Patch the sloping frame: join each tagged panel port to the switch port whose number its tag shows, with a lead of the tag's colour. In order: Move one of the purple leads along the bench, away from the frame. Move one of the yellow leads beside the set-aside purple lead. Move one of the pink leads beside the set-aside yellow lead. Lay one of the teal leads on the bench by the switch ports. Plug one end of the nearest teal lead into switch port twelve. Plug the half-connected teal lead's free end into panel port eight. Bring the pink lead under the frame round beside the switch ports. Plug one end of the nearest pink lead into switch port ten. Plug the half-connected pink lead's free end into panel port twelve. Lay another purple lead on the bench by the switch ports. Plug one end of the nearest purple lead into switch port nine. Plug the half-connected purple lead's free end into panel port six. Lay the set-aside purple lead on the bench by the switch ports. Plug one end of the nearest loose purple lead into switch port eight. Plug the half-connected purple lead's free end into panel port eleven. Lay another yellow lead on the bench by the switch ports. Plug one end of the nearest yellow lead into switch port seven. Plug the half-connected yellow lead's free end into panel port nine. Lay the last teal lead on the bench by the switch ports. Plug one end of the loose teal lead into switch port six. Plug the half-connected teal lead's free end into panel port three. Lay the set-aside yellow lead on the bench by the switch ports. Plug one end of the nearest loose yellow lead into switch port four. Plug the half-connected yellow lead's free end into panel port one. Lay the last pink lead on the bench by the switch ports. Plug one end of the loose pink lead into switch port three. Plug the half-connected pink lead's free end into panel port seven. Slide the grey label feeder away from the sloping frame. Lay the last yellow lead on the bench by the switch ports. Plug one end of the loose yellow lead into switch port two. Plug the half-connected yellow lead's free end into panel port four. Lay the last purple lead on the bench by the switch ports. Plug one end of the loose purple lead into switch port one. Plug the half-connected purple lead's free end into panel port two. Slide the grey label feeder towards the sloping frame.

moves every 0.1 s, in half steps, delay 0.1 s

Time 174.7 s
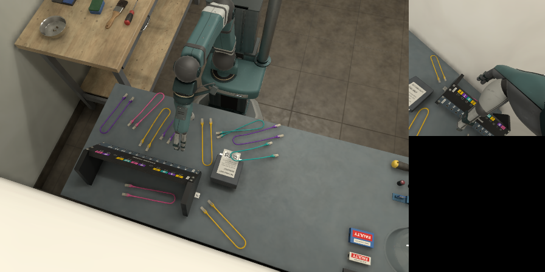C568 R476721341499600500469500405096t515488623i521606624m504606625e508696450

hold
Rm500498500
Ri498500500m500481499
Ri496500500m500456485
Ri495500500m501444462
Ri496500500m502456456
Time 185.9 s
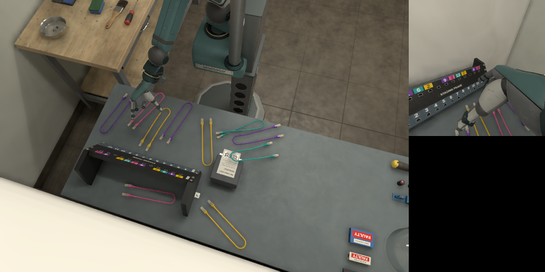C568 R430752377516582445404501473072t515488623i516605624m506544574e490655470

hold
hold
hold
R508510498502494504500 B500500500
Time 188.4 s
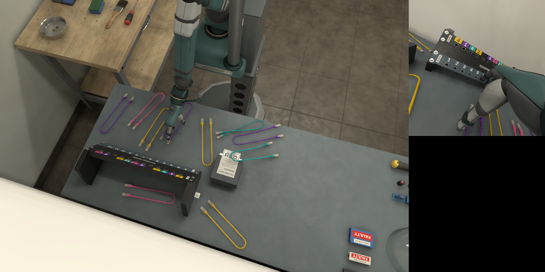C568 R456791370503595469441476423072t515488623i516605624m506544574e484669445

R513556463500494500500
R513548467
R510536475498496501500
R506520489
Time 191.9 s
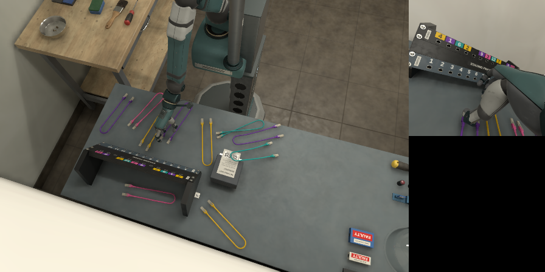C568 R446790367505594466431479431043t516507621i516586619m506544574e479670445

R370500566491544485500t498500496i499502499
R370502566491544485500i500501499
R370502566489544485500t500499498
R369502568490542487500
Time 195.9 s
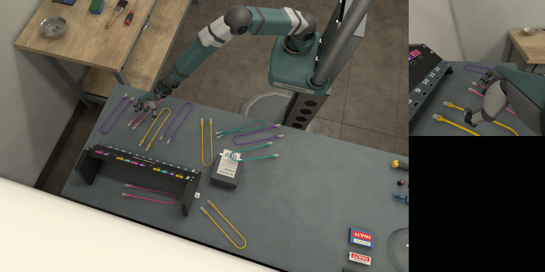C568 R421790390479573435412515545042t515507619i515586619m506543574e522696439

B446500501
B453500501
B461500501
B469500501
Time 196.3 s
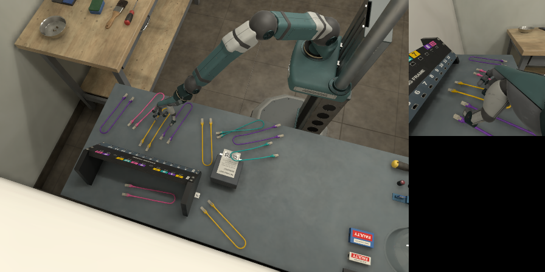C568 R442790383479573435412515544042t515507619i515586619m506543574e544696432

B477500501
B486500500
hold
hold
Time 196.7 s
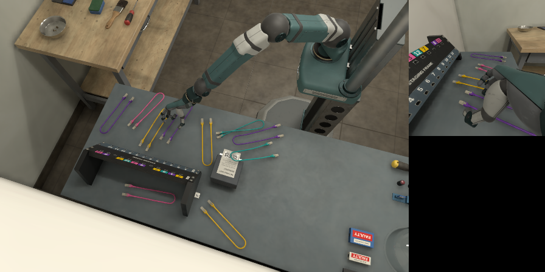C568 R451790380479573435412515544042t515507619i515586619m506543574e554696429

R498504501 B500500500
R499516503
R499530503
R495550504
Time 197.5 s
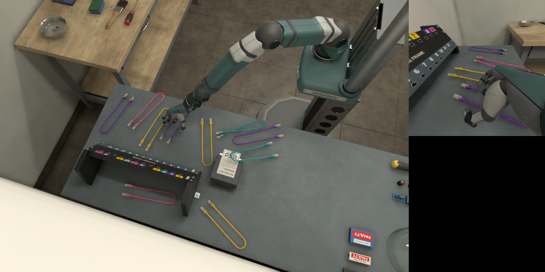C568 R450802381479573435412515545042t515507619i515586619m506543574e550704428

hold
hold
hold
R489500492501498502500t500500499
R478502482502496504500
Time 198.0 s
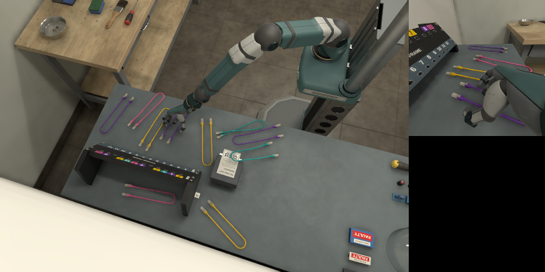C568 R449805382479573435412515545042t515507619i515586619m506543574e550706428

R469504472503494505500
R466504470503494505500
R473512475500496504500
R482520486500498504500
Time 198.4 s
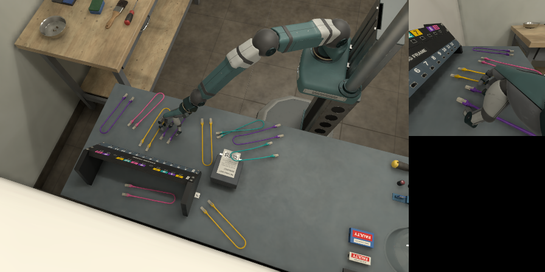C568 R444805377479573435410511542042t516508618i515586619m506543574e548713426

R493522494
R497520499t500502497i500497495
R499516498500500500500t500503499i500498500
R499512498t500506500i500495500m500500498
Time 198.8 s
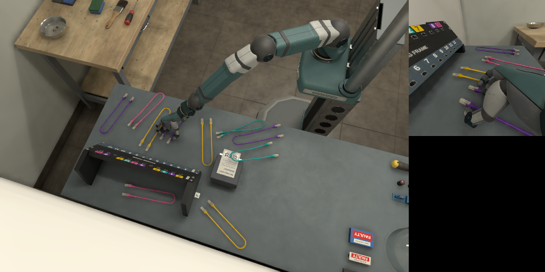C568 R441809375479573435409510541041t516508617i515585618m506543574e547719425

R500510496t500504494i500496493m500501500
R498514492t500503493
R499516489t500501493
R499510494t499497501i500497496
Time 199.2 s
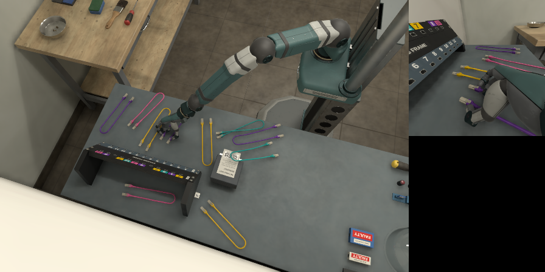C568 R441811374479573435409510541033t516514612i516579611m506544574e546722424

Rt500501501i500499500
R501506497t500505500i500496500m500500498
Rt501510497i501494499m500500497
Rt501507497i501495498m500500497
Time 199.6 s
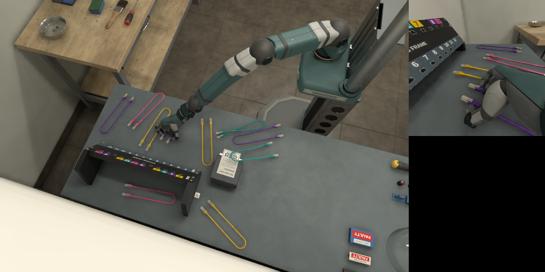C568 R440812373479573435409510541032t515514611i516577608m506544574e546723424

Rt501506496i501494498m500500497
R501504497500500500500t500504496i500495498m500500497
Rt500504497i500496499m500500497
Rt500504498i500495499m500500497
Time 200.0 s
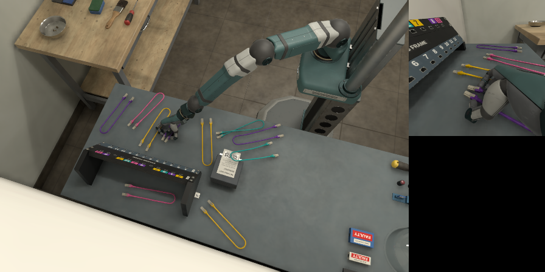C568 R440813373479573435409510540020t516523607i517571606m506544569e546723424

Rt501504499i501495500m500500497
R502500499t501504499i501495500m500500497
Rt501504500i501495500m500500497
Rt501504500i501495500
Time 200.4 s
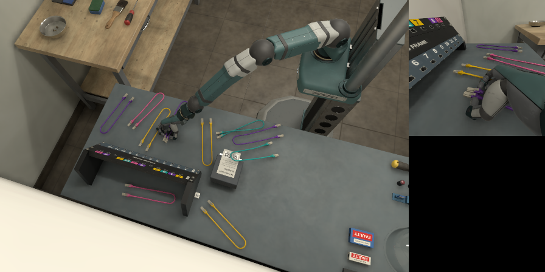C568 R441813373479573435409510540013t517527605i518566606m506544566e546723424

Rt500505499i500495499m500501498
Rt500506499i500494499
Rt501506498
Rt501507498i501493498
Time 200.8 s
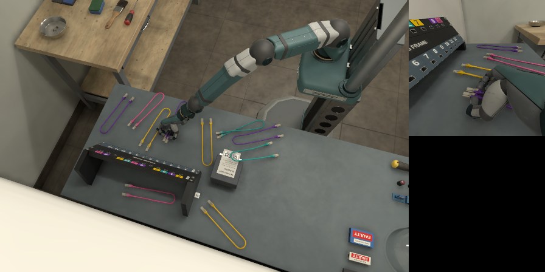C568 R441813373479573435409510540012t517528606i518565607m506545563e546723424

hold
hold
hold
hold
hold
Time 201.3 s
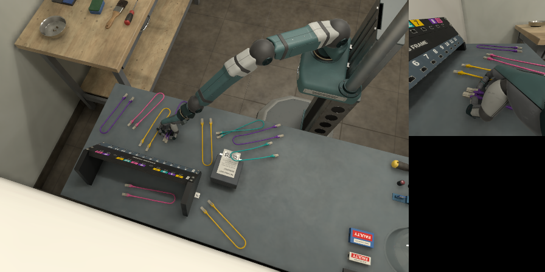C568 R441813373479573435409510540012t518528606i518565607m506545563e546723424

hold
hold
hold
Rt500507497
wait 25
Rt499507497
hold
hold
hold
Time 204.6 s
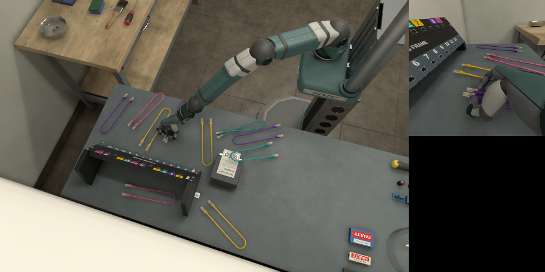C568 R441813373479573435409510540012t517529606i518565607m506545563e546723424

hold
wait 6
R500488500
R500472500
R501452506i501492497
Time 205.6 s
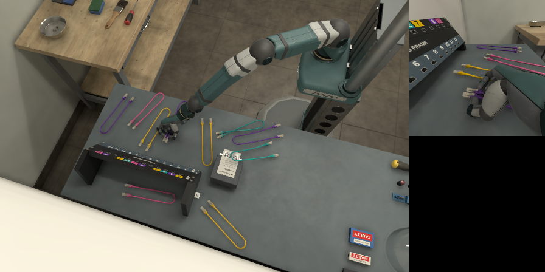C568 R441811373479573435409510540011t517529606i517565608m506545563e546723424

R505440515500502500500
R510430531500504500500
R516422543500506500500
R519410551502506499500
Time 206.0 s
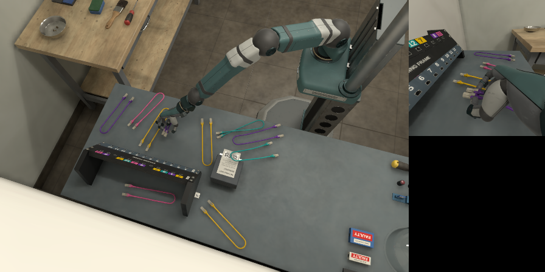C568 R442799378477573435410510542011t517529606i517565608m506545563e548712426

R518402553502506499500
R514392544502506499500
R511382532
R508376523499502498500
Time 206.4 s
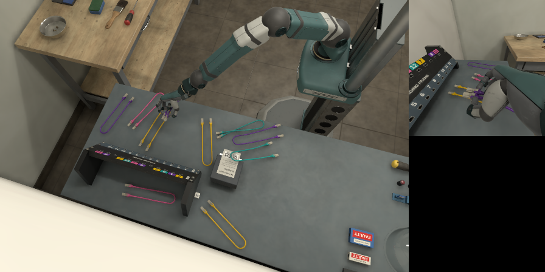C568 R445778387475573436412510546011t517529606i517565608m506545563e555693432

R505372515499502498500
R502380510
R503394507500500500500t501506497
R503414507
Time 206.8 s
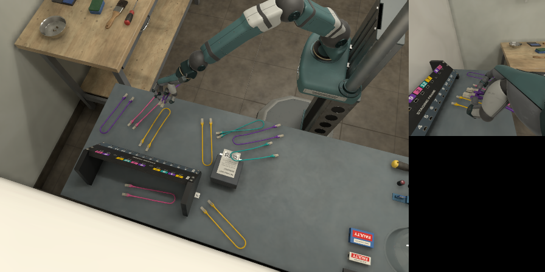C568 R446752391474573437412510547011t517529606i517565608m506545563e563680436

R503430505500500500500t501506498
R502448504
R501464502
R501482502
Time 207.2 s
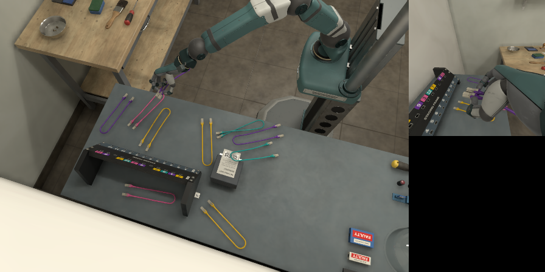C568 R447739392474573437413510548011t517529606i517565608m506545563e568675438

R498492501500500500500
hold
hold
hold
hold
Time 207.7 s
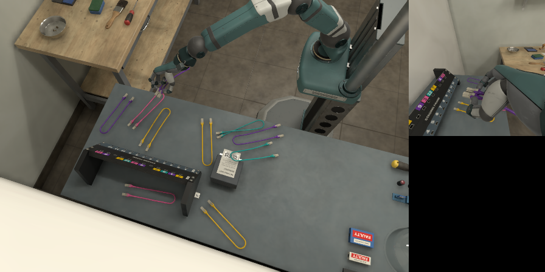C568 R447737392474573437413510548011t517529607i517565608m506545563e568674438

R500498500
R500486500
R504472498
R515462491503496501500
R532464478506490499500
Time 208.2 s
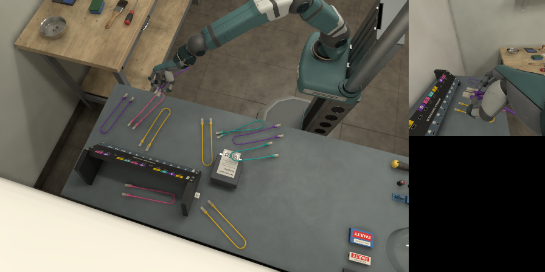C568 R447734391474573437412510547011t517529607i517565608m506545563e569673438

R554478464511484499500
R570490452513478500500
R581496442516474501500
R587498437518470500500
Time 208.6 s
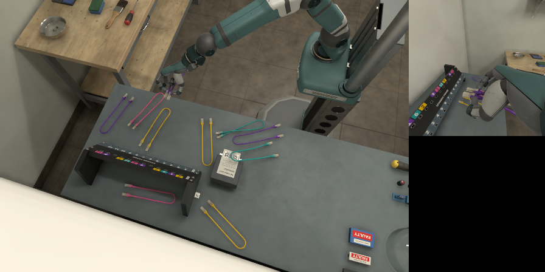C568 R457730385480577439408507539011t517529607i517565608m506545563e576668437

R591498435518470500500i502492496
R591498435516468501500
R592498432517468503500
R592498432517466503500
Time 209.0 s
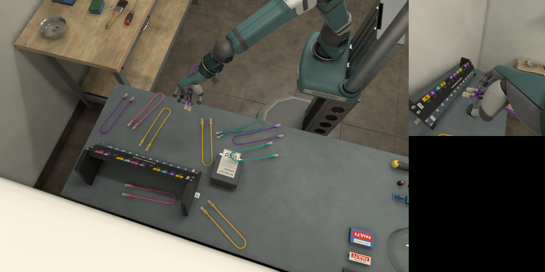C568 R478730372492585447401501516011t517529607i518565608m506545563e586662436

R592498432516466501500
R592498432516466501500
R592498432515466504500
R592498432515464504500
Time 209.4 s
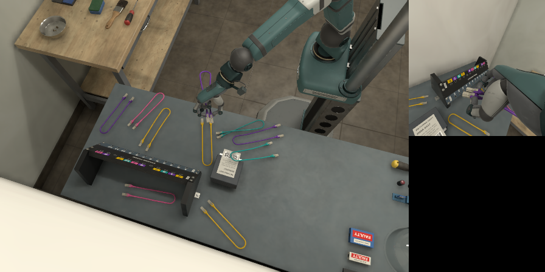C568 R497730359502590457400498492011t517529607i518565608m506545563e594659434

R594498432515464504500
R594498432515464504500
R594498432513464505500
R594498432514462507500
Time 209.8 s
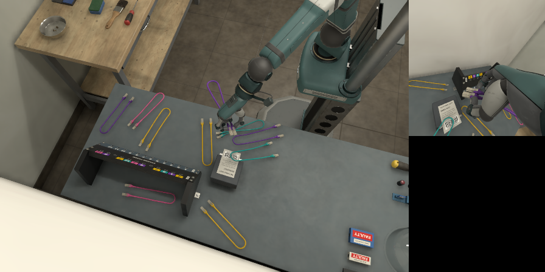C568 R514730348507594467405497469011t517529607i518565608m506545563e600657433

R594498432514462507500
R596498431512462507500
R596498431512462507500
R596500432512460507500
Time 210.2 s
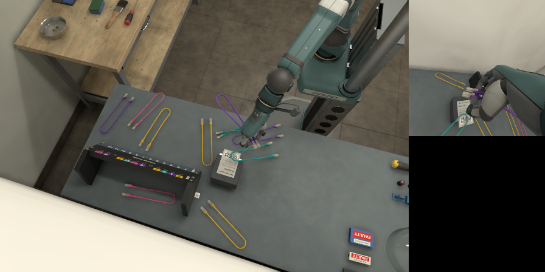C568 R535730333510598480419496441011t517529607i518565608m506545563e604657430

R595500435512462507500
R595502435511462508500
R585512442508466507500
R570530452507472506500
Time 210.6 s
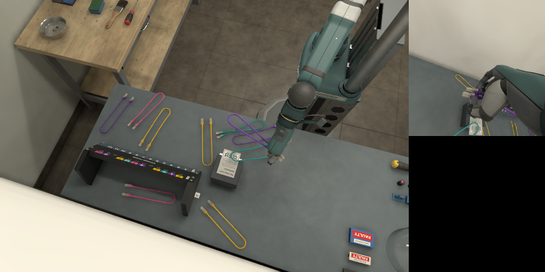C568 R552730322508599490436497423011t517529607i518565608m506545563e607657425

R544548471504482503500
R520558486
R507550497500498500500
R504536500
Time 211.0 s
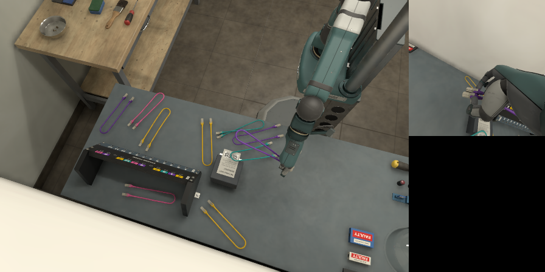C568 R561740316505600495447499415011t517529607i518565608m506545563e608660420

R502520499
R500506500
hold
hold
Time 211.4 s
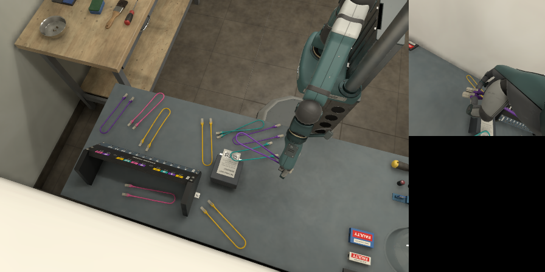C568 R562744315506600495448499415011t517529607i518565608m506545563e607660418

hold
hold
B497500500
B487500500
B471500499
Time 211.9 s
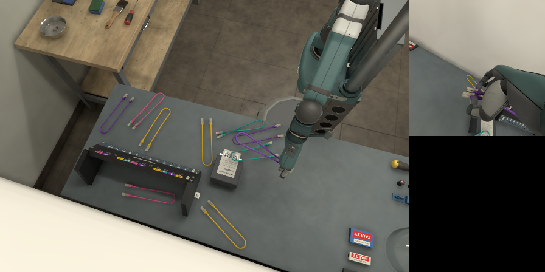C568 R562744315506600495447499415011t517529607i518565608m506545563e608660418

B456500499
B448500499
B447500499
B452500499
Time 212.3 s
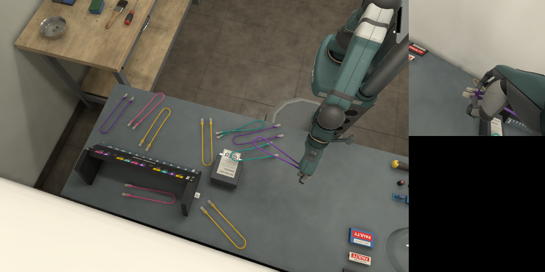C568 R577744311506600495447499415011t517529607i518565608m506545563e623660414

B465500499
B481500500
hold
hold
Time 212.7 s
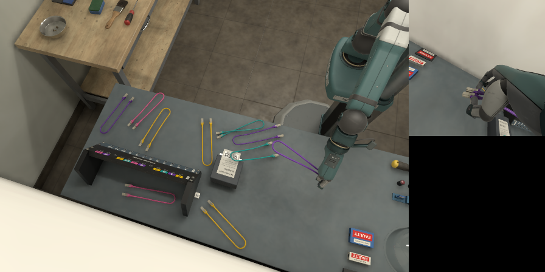C568 R592744306505600495447499415011t517529607i518565608m506545563e637660409

hold
hold
hold
hold
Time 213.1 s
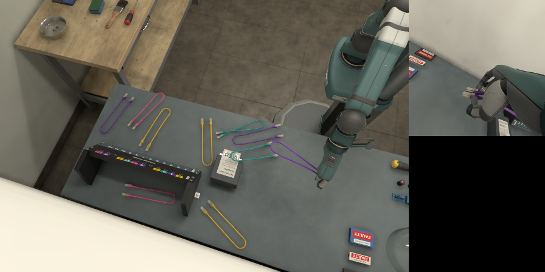C568 R591744306505600495447499415011t517529607i518565608m506545563e637660409

hold
Rt501507497
hold
hold
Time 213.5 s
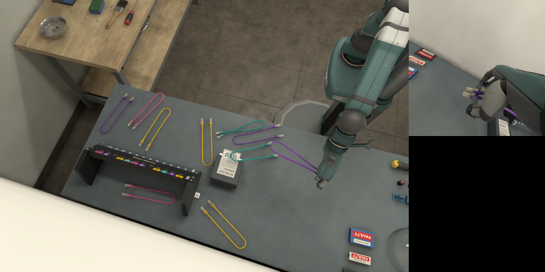C568 R591744306506600495447499415011t518529607i518565608m506545563e637660409

hold
R503508501
R505516502
R504514500
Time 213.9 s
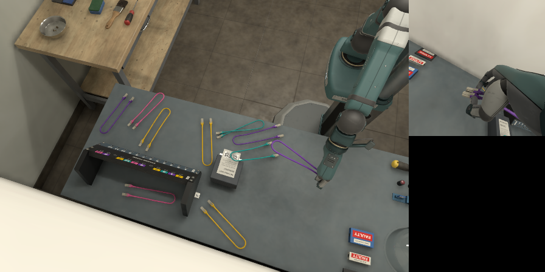C568 R591745306506600495447499415011t518529607i518565608m506545563e637660409

hold
hold
hold
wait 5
R503514501
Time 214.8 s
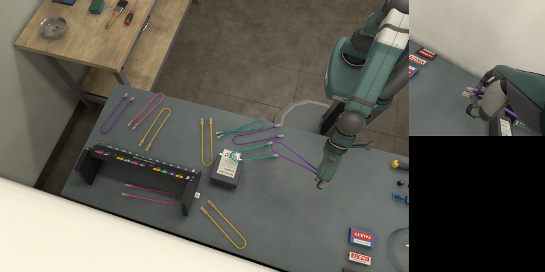C568 R592746306506600495447499415011t518529607i518565608m506545563e637661409

R506528499500498500500
R512546497
R515558495500496500500
R519572493
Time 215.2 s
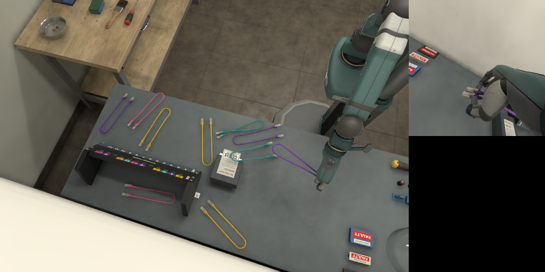C568 R594753306506600495448499414011t518529607i518565608m506545563e636662407

R523584493500496500500
R527588492500494500500
R533588491500494500500
R537584489498492501500
